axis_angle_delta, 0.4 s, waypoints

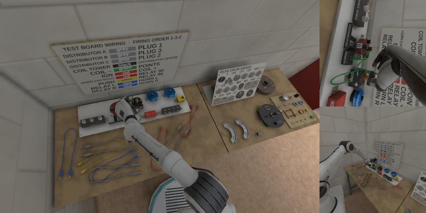R 794 421 117, 70 -37 -61, 50 86 4, 7, tips 25 46 154, 25 88 157, 9 61 105, -14 57 94, -30 56 84. Base. Camera 359 365 989, 43 -14 -89, -9 -99 11

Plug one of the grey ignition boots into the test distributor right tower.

position: -3.2 -0.3 2.2; rotation: 0.50 0.01 -0.86 13.1; gripper: 0.7; thumb: 0.0 -0.1 0.0; index: 0.0 -0.1 0.0; middle: 0.0 0.0 0.0; ring: 0.0 0.0 0.0; little: 0.0 0.0 0.1
base: 0.0 0.0 0.0
